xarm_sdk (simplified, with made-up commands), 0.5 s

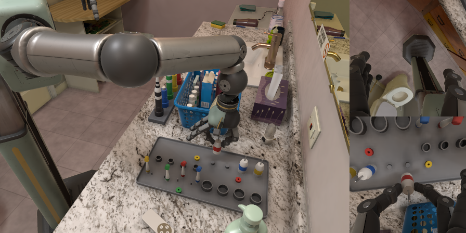R 523 -476 95, -3 3 -100, -72 69 5, 16, tips 0 -17 144, 23 92 137, 0 16 146, -23 95 135. L 301 205 345, 0 0 -100, 0 -100 0, 126, tips 0 76 145, 23 -74 147, 0 -74 147, -23 -74 147. Base. Camera 161 -924 670, 32 70 -64, 91 -42 0
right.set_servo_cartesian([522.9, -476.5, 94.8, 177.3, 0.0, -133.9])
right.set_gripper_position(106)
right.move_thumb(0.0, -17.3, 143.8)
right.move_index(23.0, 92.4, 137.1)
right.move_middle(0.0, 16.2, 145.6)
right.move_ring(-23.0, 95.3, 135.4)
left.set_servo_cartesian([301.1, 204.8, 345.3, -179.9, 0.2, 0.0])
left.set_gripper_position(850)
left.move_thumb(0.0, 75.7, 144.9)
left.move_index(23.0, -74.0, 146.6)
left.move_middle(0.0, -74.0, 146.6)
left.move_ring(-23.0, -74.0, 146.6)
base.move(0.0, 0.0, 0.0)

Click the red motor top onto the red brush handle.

right.set_servo_cartesian([528.8, -445.5, 214.9, 177.2, -0.1, -133.9])
right.set_gripper_position(8)
right.move_thumb(0.0, 11.5, 127.6)
right.move_index(23.0, 79.4, 144.7)
right.move_middle(0.0, -26.8, 117.6)
right.move_ring(-23.0, 85.4, 142.6)
left.set_servo_cartesian([300.9, 205.0, 345.3, -180.0, 0.1, 0.0])
base.move(-0.1, 0.1, 0.0)
